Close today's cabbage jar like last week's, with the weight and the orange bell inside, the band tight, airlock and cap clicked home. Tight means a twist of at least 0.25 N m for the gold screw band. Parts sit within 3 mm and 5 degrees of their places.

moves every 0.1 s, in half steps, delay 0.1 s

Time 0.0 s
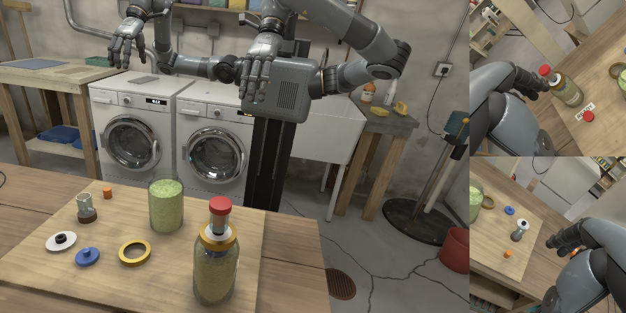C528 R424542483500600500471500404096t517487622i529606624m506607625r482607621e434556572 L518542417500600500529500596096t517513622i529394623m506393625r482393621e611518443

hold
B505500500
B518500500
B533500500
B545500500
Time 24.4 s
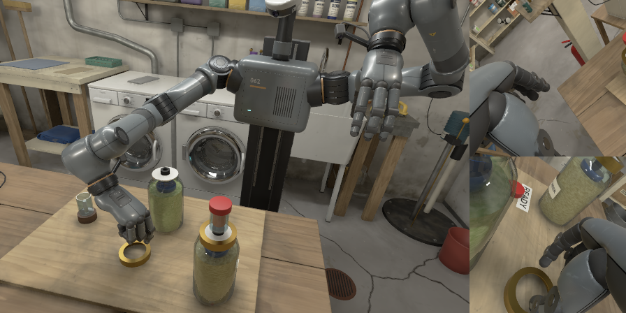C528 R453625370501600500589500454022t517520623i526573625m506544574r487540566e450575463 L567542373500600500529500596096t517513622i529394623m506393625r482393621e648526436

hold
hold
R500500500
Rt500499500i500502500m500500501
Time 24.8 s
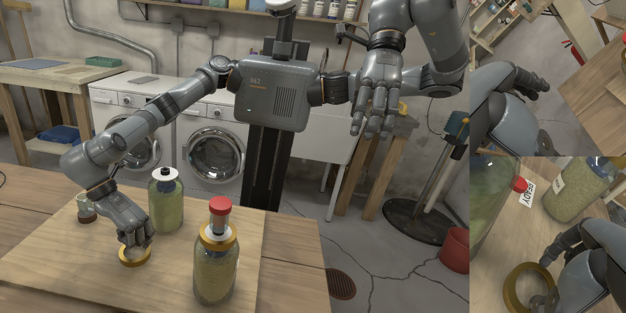C528 R453626369500600500589499455022t517520623i526573625m506544574r487540566e450575463 L567542374500600500529500596096t517513622i529394623m506393625r482393621e648526436

Rt500493502i501510502m500501512
Rt500481501i502520501m500511532
Rt500473499i503528498m500540546
Rt501475497i502522496m500559536
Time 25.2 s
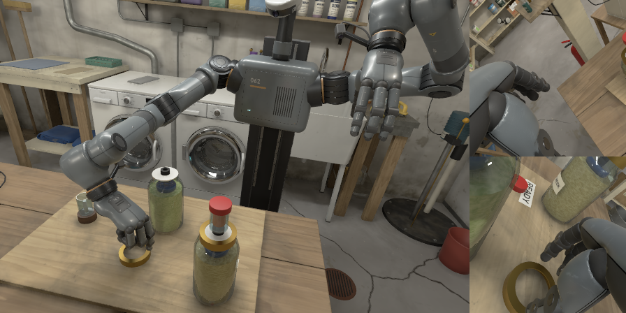C528 R453626369500600500589500455054t516503625i528593627m506555607r487540566e450575463 L567542374500600500529500596096t517513622i529394623m506393625r482393621e648526436

Ri501514497m500547517
Rm500529502
hold
Rt500499500
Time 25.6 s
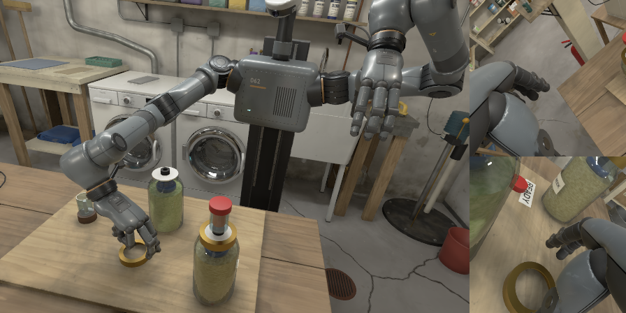C528 R453626369500600500589500455096t517488622i529606623m506604625r487540566e450575463 L567542374500600500529500596096t517513622i529394623m506393625r482393621e648526436

Rm500502500
R500504500t500510501i499492501m500495500
R500520500t500511501i499486501m500489500
R501532502501500502500t500513501i499485501m500487500
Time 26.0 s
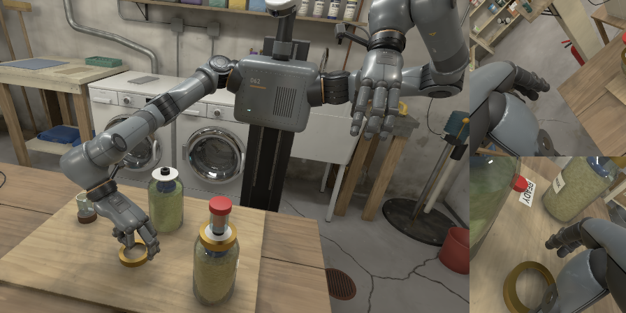C528 R453628369500600500589499455090t517493623i528598625m506601624r487540566e451576463 L567542374500600500529500596096t517513622i529394623m506393625r482393621e648526436

R501532502t500510501i499488500m500487500
R500524500i499494500m500488500
R500516500i500495500m500495500
Rt500492498i500499500m500499500
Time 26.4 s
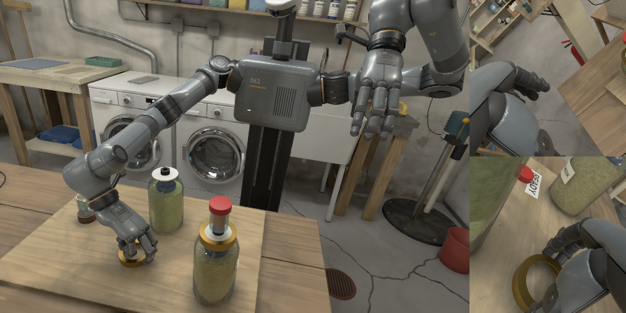C528 R453633369500600500589500455070t517502624i527588625m506588624r487540566e452577462 L567542374500600500529500596096t517513622i529394623m506393625r482393621e648526436

Rt500510502i499493500m500494500r500500499
Rt501525501i499486499m500487498r500500497
Rt502539497i498479498m500480496
Rr500500497
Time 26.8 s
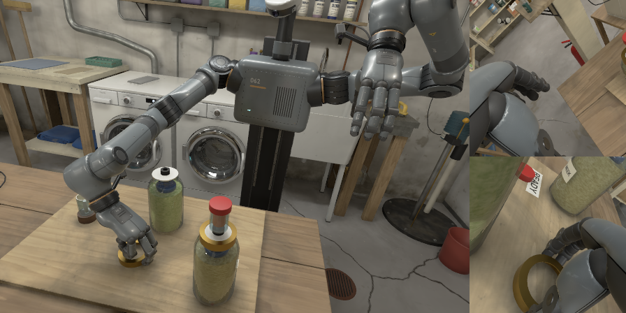C528 R453633369500600500589500455067t517502625i527585624m506586624r487540564e452577462 L567542374500600500529500596096t517513622i529394623m506393625r482393621e648526436

R500494500500498500500r500500497
R500478503500488500500
R501456504500476500500r500500497
R505434509500468500500
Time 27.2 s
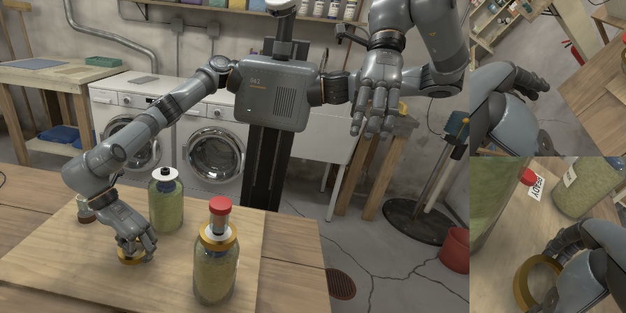C528 R453629370500600500593500463066t517503625i527585625m506586624r487540561e453574460 L567542374500600500529500596096t517513622i529394623m506393625r482393621e648526436

R509420514500464500500r500501497
R507414518500462500500
R508412519500460500500
R509414521502462499500r500501498
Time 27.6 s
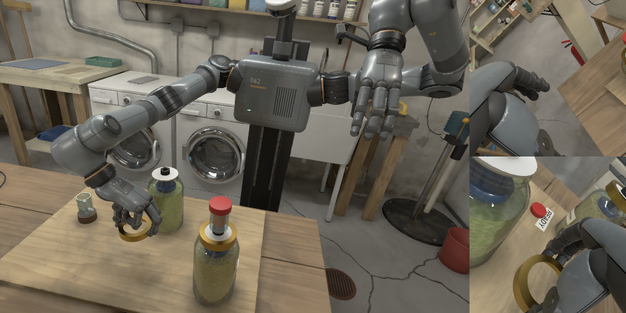C528 R454611373499600499600501491066t517503625i527585625m506586624r487541558e454565456 L567542374500600500529500596096t517513622i529394623m506393625r482393621e648526436

R511412522502462499500
R510414525503462500500
R510416528501462502500e499454493
R514418533500462500500e484452506
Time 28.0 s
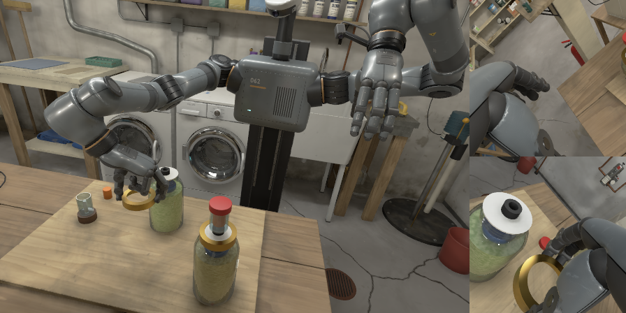C528 R457592379499600499598501520066t516503625i527585625m506586624r487542556e454556454 L567542374500600500529500596096t517513622i529394623m506393625r482393621e648526436

R516426541500462500500e471448516 Le501500502
R522448555502462499500e456458531 Le500500500
R526478566503462500500e448474540
R529508570503462500500e452486545
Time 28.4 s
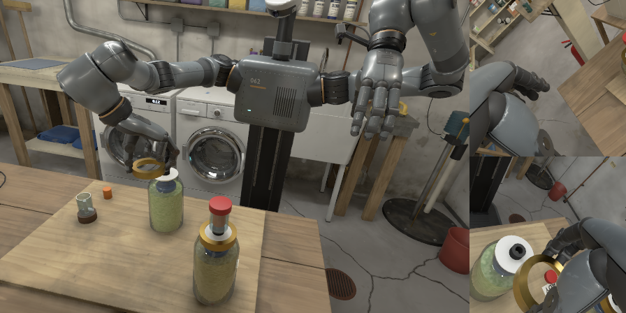C528 R461580390499600499588502548066t516503625i527585625m506586624r487542556e445547461 L567542374500600500529500596096t517513622i529394623m506393625r482393621e648526436

R527526564502464499500e461490540
R520528546502468499500e476490525 Le500496503
R513520528502470499500e494486505
R506510513502462499500e509482492
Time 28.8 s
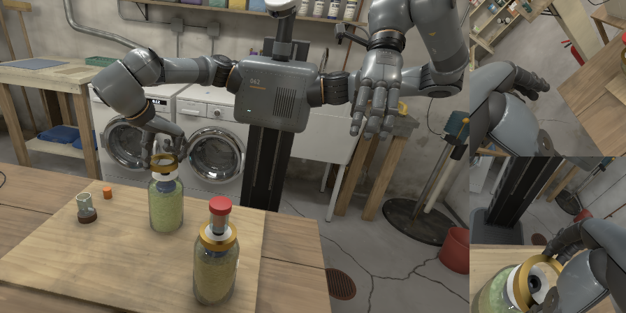C528 R466585400499600499573501569066t516503625i527585625m506586624r487542556e440544467 L567542374500600500529500596096t517513622i529394623m506393625r482393621e648526436

R501504504502460499500e519472482
R500500500502476499500
hold
hold
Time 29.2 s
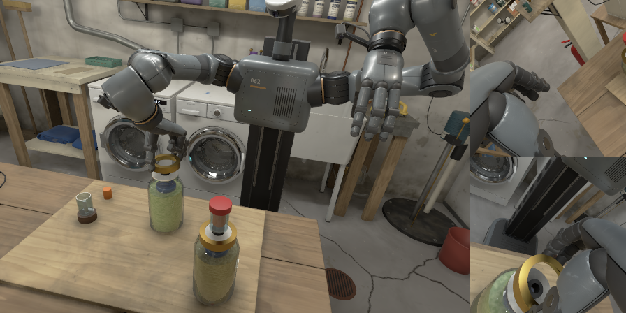C528 R466586401500600500558500581066t516503625i527585625m506586624r487542556e442541464 L568542374500600500529500596096t517513622i529394623m506393625r482393621e648525436

hold
R498512501500500503500e500496500
R498522501e500494500
R498522501e500494500
